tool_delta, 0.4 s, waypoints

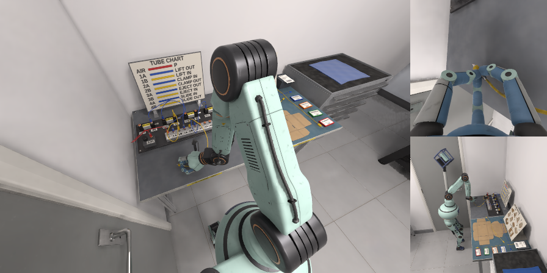R -120 659 310, -73 67 12, 66 74 -11, 0, tips 0 -3 140, 10 3 143, -10 2 143. Base. Head -20 53. Camera 709, 0 80 60, 100 0 0

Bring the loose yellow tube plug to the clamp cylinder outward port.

R500500500500500500527t500517487i468485471m532485471 B529501500
